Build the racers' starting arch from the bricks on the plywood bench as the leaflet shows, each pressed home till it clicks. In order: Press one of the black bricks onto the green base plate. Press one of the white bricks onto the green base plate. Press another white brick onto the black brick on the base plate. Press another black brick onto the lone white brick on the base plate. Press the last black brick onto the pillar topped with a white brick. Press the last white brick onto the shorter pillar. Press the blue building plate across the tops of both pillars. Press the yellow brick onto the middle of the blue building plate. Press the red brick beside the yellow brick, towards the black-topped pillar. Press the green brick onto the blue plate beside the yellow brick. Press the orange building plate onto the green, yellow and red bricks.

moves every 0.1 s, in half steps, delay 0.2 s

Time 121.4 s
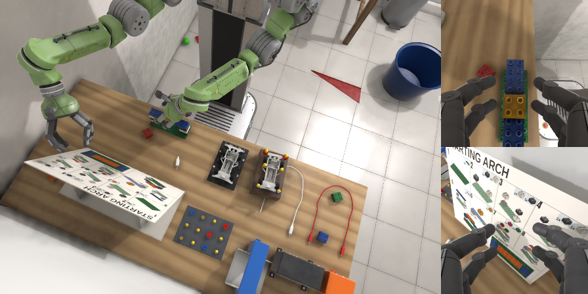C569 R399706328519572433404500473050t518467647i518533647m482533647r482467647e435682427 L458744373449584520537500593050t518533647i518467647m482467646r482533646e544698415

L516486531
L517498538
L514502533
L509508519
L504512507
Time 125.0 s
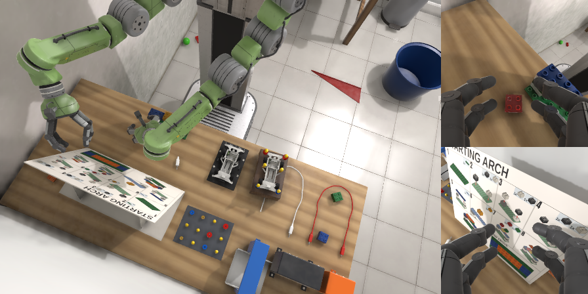C569 R399706328519572433404500473050t518467647i518533647m482533647r482467647e435682428 L438752363464574557584500554050t518533647i518467647m482467646r482533646e513690382

hold
hold
hold
L504498501
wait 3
L498514506
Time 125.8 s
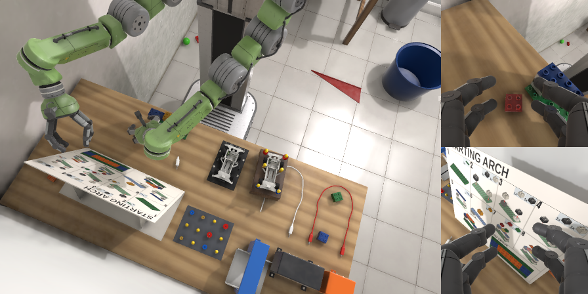C569 R399706328519572433404500473050t518467647i518533647m482533647r482467647e435682428 L438752363464575556584500554050t518533647i518467647m482467646r482533646e514690383

L495528509
L497534510
L501534504t500497500i500503500m500502500r500498500
L503530503t500491500i500509500m500508500r500492500
L502520501t500494500i500505500m500505500r500495500
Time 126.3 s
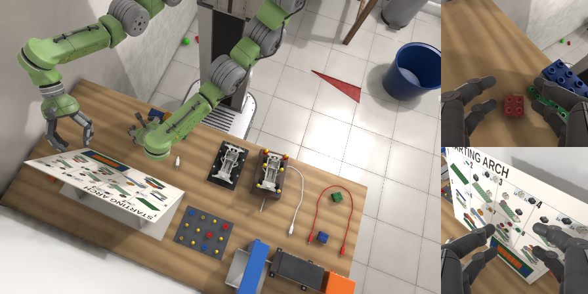C569 R399706328519572433404500473050t518467647i518533647m482533647r482467647e435682428 L437758364464575556584500554050t518533647i518467647m482467646r482533646e513692383

L504512501t500491498i500514497m500514497r500487497
L504506501t500498500i500502500m500501500r500499500
Lt500496500i500504500m500504501r500497501e499514498
L502500501t500496499i500506499m500506499r500494499
Lt500483494i500525491m500525491r500475491
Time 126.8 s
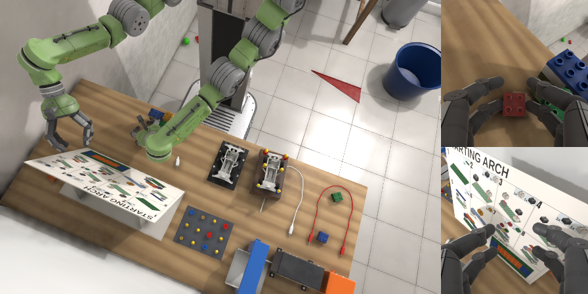C569 R399706328519572433404500473050t518467647i518533647m482533647r482467647e435682428 L437763364464575556584500554030t518523646i518478646m482476646r482524645e512693382

Lt500474488i500537481m500537481r500462481
Lt500482493i500525488m500531486r500469486
Lt500513505i500482507m500500501r500500501
Li500480508r500501502
Lm500500501
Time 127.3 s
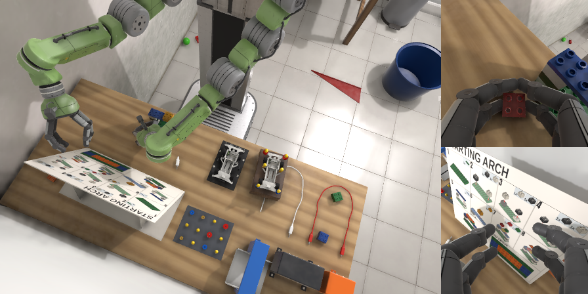C569 R399706328519572433404500473050t518467647i518533647m482533647r482467647e435682428 L437763364464575556584500554000t518509642i518498639m482479646r482521645e512694382

L503498503
Li500498501r500498500
Lm500502500
Lm500503500
Lr500497500
Lr500497499
L501488502m500503499
L503468503e504500501
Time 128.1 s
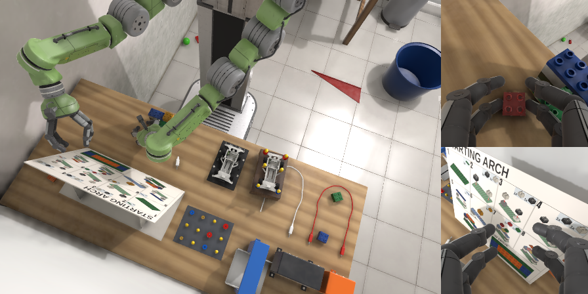C569 R399706328519572433404500473050t518467647i518533647m482533647r482467647e435682428 L437763364464575556584500554026t518521646i518479647m482477647r482523648e512694382

L506446502502498501500m500504499r500497499e511496507
L512428503502496501500m500504499r500496499e517492513
L523414506500490500500r500496498
L537408508500482500500m500504498
L551414511502474501500r500496498
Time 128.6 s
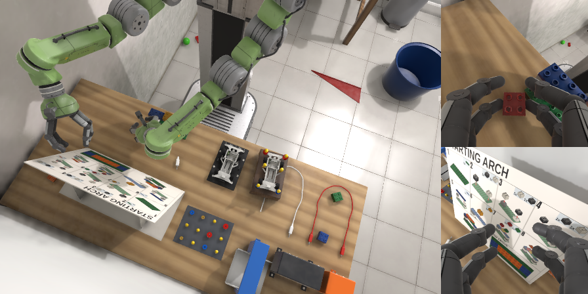C569 R399706328519572433404500472050t518467647i518533647m482533647r482467647e435681428 L438752364463574555583500556026t518521646i518479647m482478647r482522647e515694385

L561426512502468501500m500505498
L565448513502466501500r500495499
L565466513502466501500
L564488515502466499500
L564506515502464499500m500505499
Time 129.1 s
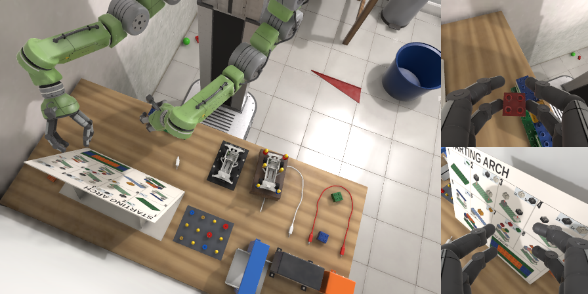C569 R400706328519572433404500472050t518467647i518533647m482533647r482467647e435681428 L451732366450575544566501575026t518521646i518479647m482478646r482522646e532694398

L559528512500468500500
L549546511500476500500r500494499
L531552508500484500500m500506499
L514544504500492500500
L506530502
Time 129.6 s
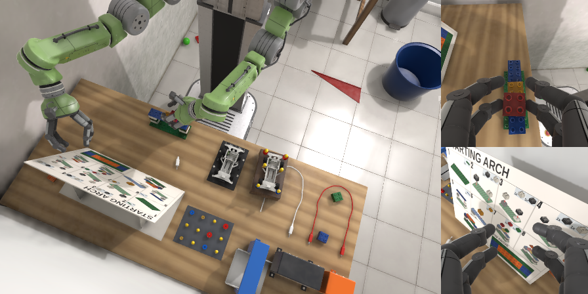C569 R400706328519572433404500472050t518467647i518533647m482533647r482467647e435681428 L466735369439575527541500591026t518521646i518479647m482478647r482522647e547698416

L502514501
Lr500493498
hold
Lm500507498
L497500503
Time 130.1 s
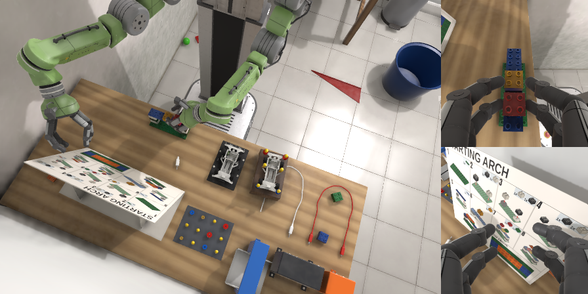C569 R399706328519572433404500473050t518467647i518533647m482533647r482467647e435681428 L468742369438574525538500593026t518521646i518479647m482478647r482522647e549700418

L491504504500498500500
L489506503
L493504502
L498504501r500493498
L501504502
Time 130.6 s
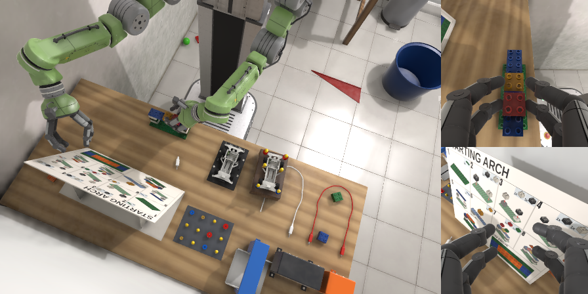C569 R400706328519572433404500473050t518467647i518533647m482533647r482467647e435681428 L466743370438575525537500593026t518521646i518479647m482478647r482522647e548700418

L502502501r500492498
L500500500
L499500502m500508497
L501500504
L503500505
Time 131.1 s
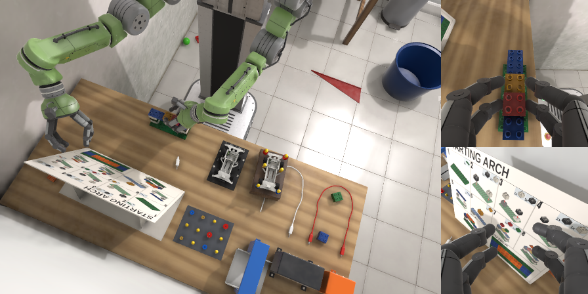C569 R400706328519572433404500473050t518467647i518533647m482533647r482467647e435681428 L466744369438575525537500593026t518521646i518479647m482478647r482522647e548701418

L506500502m500508498
L504502499t500506501i500494500m500501499r500499499
Lt500512501i500488500m500494499r500506499
L499502502m500492499r500508499
L499502502m500491499r500509499
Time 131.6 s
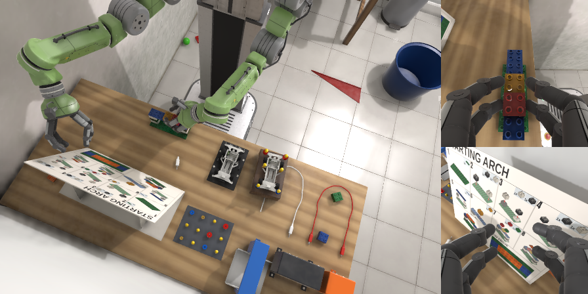C569 R399706328519572433404500473050t518467647i518533647m482533647r482467647e435681428 L466744370438575525537500593028t518523646i518478647m482478646r482522647e548701418

Lm500493501r500507501
Lt500500499
L501500502
hold
hold
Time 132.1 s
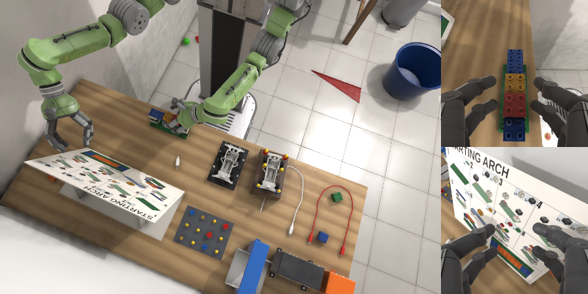C569 R399706328519572433404500473050t518467647i518533647m482533647r482467647e435681428 L466745370438575525537500593049t518533647i518467647m482468646r482533647e548701418

hold
L500474500500498500500
L501454504
L507462519
L514484533
L517498538
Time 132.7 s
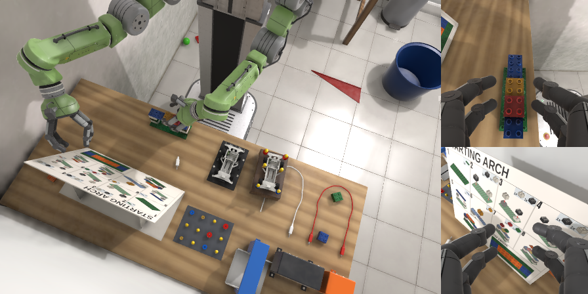C569 R399706328519572433404500473050t518467647i518533647m482533647r482467647e435681428 L466739370438575524536500593049t518533646i518467647m482467646r482533647e549699418

L516504533
L511508520
L504510507
L500514500
L500520500
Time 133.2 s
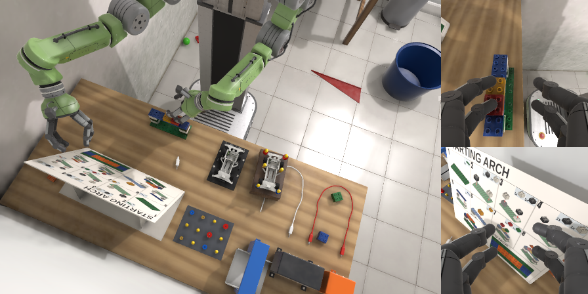C569 R400706328519572433404500473050t518467647i518533647m482533647r482467647e435681428 L469740377438575524536500593049t518533646i518467647m482467646r482533647e553699425

L501528502
L503530505m500497501
L504530507
L504528507m500494504
hold
